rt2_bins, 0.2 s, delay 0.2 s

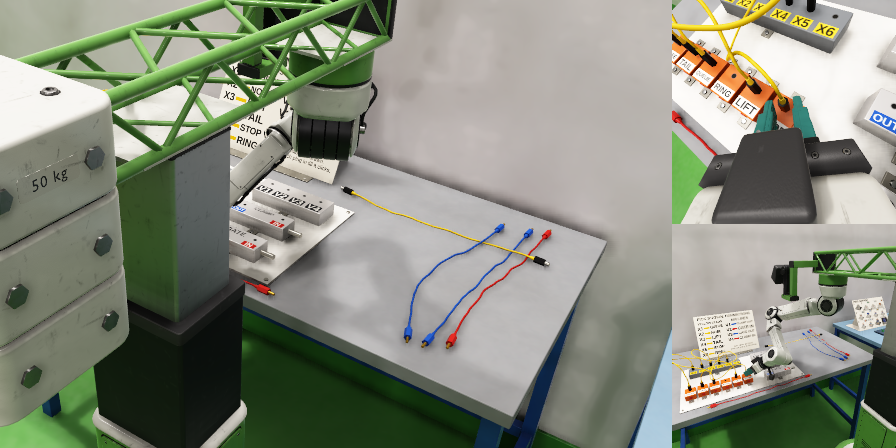R 466 436 907, 59 53 -61, 66 -75 -2, 26. Base. Camera -715 -577 1813, 76 39 -53, 50 -86 8

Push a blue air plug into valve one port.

0 123 124 136 128 128 128 185 128 128 128
